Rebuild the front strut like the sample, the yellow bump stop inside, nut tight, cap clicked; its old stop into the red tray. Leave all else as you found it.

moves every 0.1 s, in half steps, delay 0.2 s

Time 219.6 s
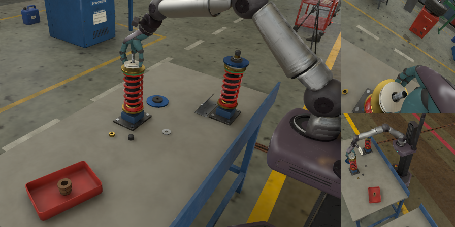C533 R470620525503598483417512554059t516508625i524583625m506582625r490543556l478542551e559541467

hold
hold
R502498501500500500500i500493500m500493500
hold
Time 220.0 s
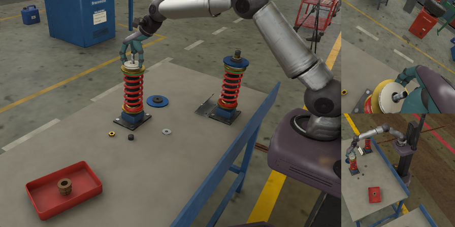C533 R470620525502599483417511554060t516507625i524582625m506582624r490543556l478542551e559541467

hold
hold
R502498501500500500500
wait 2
Rt499520498
hold
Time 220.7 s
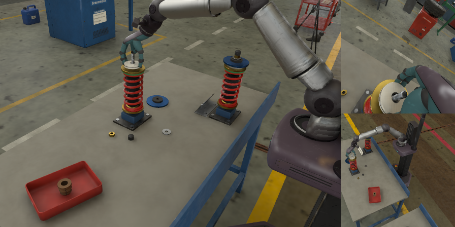C533 R470620525502599484417511554060t516507624i524582625m506582625r490543556l478542551e559541466

Rt499510500i500497500m500496500
Rt501500500i500501500m500499500
Rt501498500i500502500m500502500
Rt501496500i500504500m500504500
Rt500491500i500511500m500513500r500499502l500499501
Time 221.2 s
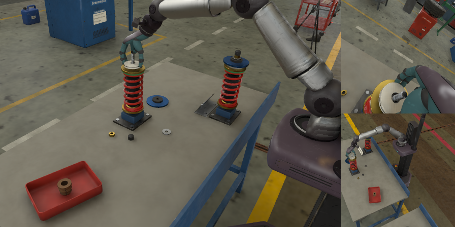C533 R470620525502599484417511554063t516505624i524583625m506582625r490543556l478542551e559541466

Rt499491500m500515500r500498505l500500503
Rt499497500m500514500r500499504l501498504
R503500499m500505500r500498506l501498506
Rt500503500m500498500r500499505
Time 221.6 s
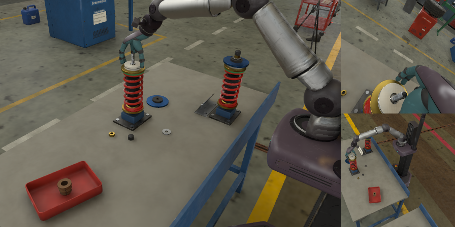C533 R470620525502599484417511554084t515496624i524594626m506597625r490542560l478541554e559541467

Rl500499504
Rm500497500r500500502
Rr500500502
hold
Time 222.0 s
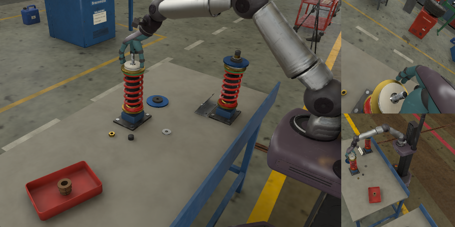C533 R470620525502599484417511554080t515499625i524594625m506595625r490541565l478539559e559541466

hold
R504494500498500499500
R504488500
R510478507498502499500
R516474518501504498500t500504500i500495500m500495500
R528480536504508500500
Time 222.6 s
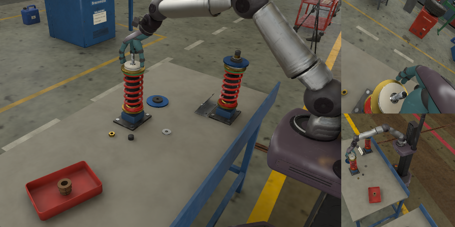C533 R470619525503598483417512554080t515499625i524594625m506595625r490541566l478539559e559541467

R538494553506510501500t500504500m500495500
R552522572510514502500t500504500i500497500m500496500
R562546589512516503500t500504500m500498500
R571566600513520501500t500502500
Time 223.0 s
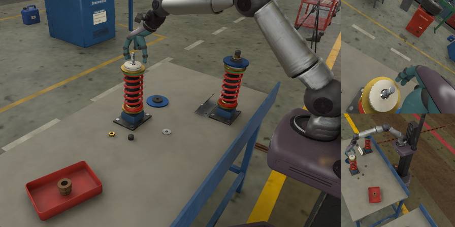C533 R475617532502599486420510558070t515504625i524589625m506589625r490541566l478539559e561540468

R572574602513520501500t500506500i500497500m500497500r500500499
R573578603514522502500t499500500i499500500m500499500r500499500
R571580600514520502500
R565584593513518501500t500498500i500501500m500501500
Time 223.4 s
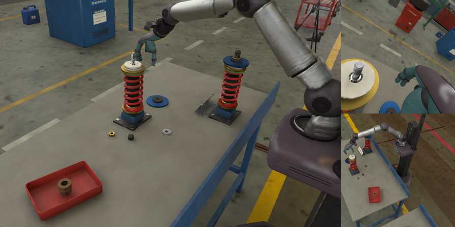C533 R485628548500600492426505567063t515509625i524586625m506586625r490540566l478539559e562543474

R557592581511516500500
R545606563509514499500
R533618545
R519630526504506500500
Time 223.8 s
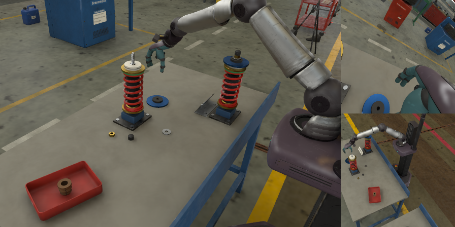C533 R494643562499600498433501574065t515507625i524587626m506587625r490540566l478539559e562550481

R511634511
R506626502
R503610499
R503582499
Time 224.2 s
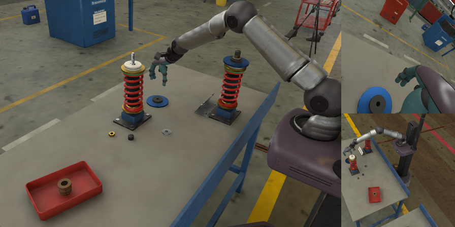C533 R497663566500600500435500576065t515507625i524587626m506587625r490540566l478539559e560561487

R501556498
R503530499
hold
R503504499
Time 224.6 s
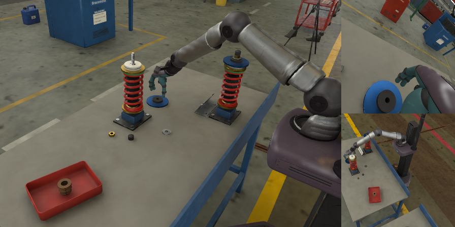C533 R497674566500600500435500576065t515507625i524587626m506587625r490540566l478539559e559568490

hold
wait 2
R503506499
R503514499
R503524499
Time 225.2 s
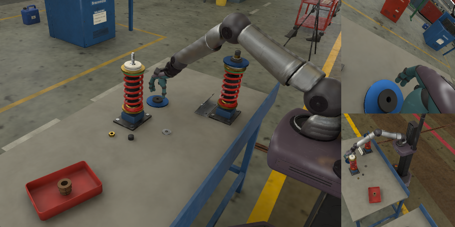C533 R497675566500600500435500576065t515507625i524587626m506587625r490540566l478539559e558569491

R501530498
R501534498502500501500
R501534498
R500524500
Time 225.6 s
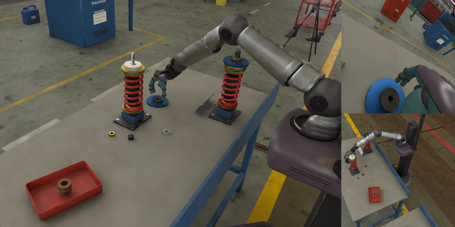C533 R497679566500600500435500576065t515507625i524587626m506587625r490540566l478539559e558572491

R502516501
R503508499
hold
hold
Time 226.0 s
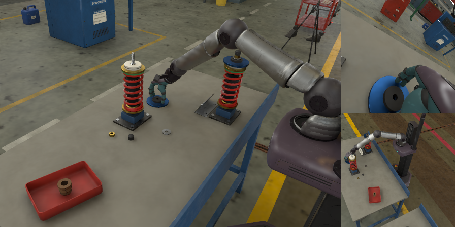C533 R497683566499600501435499576066t515506625i524587626m506587625r490540566l478539559e558574492

Rt500511500i500489500m500488500
Rt500512500i500488500
Ri500489500m500488500
Rt500511500i500488500m500488500
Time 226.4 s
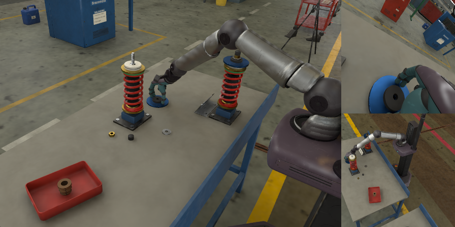C533 R497683566499600501435499576052t515511625i524579626m506579626r490540566l478539559e558574492

Rt500510500i500500499m500501500
Rt500509499i499495499m500495498r500501499
Rt501522495i498491497m500491496r500500497l501501498
Rt503530491i498483496m500483494l501501497
Rt503529492r500500497
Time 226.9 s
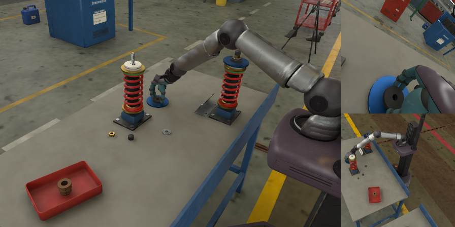C533 R497683566499600501435499576045t515516625i524576625m506576625r490540565l478539559e558574492

Rt503531492i498482497m499482495r500500497l501501498
Rr500500497l501500498
Rr500500497l500500498
hold
Rm501485495r500501497l500500498
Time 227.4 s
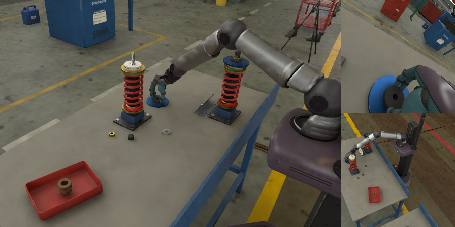C533 R497683566499600501435499576043t515517624i523575626m505574625r490540561l479540555e558574492

hold
R501496498r500501498l500501498
R501488498
R501468498r499501499l500501498
R501442498
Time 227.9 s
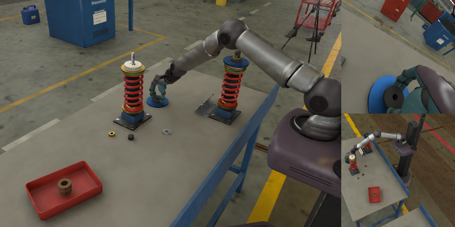C533 R497683566499600501435499576043t515516624i524574626m506574625r490541558l478540552e558574492

R502410501
R503384499t503532491r500501499l500501500
R503366499e505422463
R501356498
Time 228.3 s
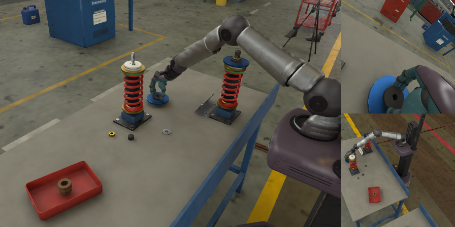C533 R497674566499600501435499576043t515516624i524574626m506574625r490542557l478541551e559566490

R501352498
R501350498
R503352499
R503352499
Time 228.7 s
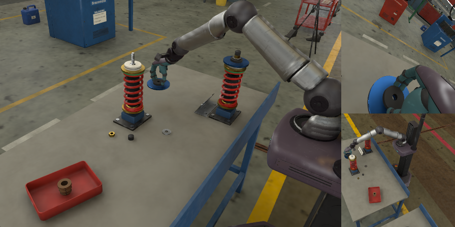C533 R497653566499600501435499576043t515516624i524574626m506574625r490542556l478542551e561553483

R502352496
R499356493500498500500
R491364481500496500500
R479378463500494500500
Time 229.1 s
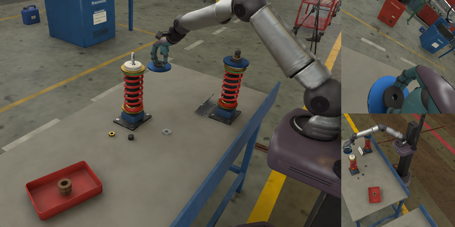C533 R497630565499600501435499576043t515516624i524574626m506574625r490542556l478542551e564544477

R464396441500490500500
R453414421500486500500
R441428403500482500500
R434436394500480500500
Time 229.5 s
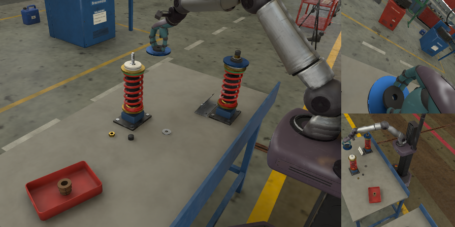C533 R493611560499600501432499573043t515516624i524574626m506574625r490542556l478542551e566537471

R430440388500478500500
R429442385498478499500
R433452391498478499500
R440466401500480500500
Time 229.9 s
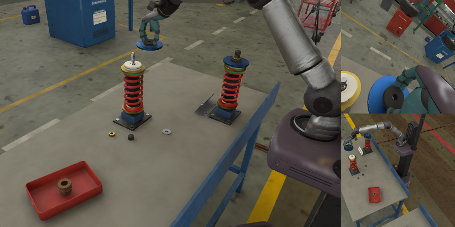C533 R482602543499600501424499566043t515516624i524574626m506574625r490542556l478542551e566533463

R450486418500484500500
R464506437500488500500
R477520458
R488526477
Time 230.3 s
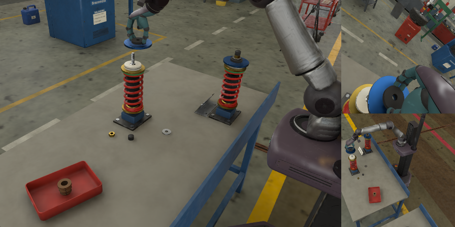C533 R473597528499600501418499557043t515516624i524574626m506574625r490542556l478542551e564531457

R498522490499498502500
hold
hold
hold
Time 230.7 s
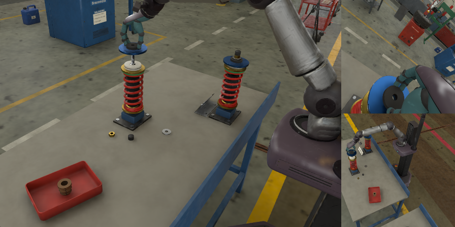C533 R470601524499600501417499555043t515516624i524574626m506574625r490542556l478542551e564532457

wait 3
R504496502
hold
hold
R504500502
R503502503
R503506503
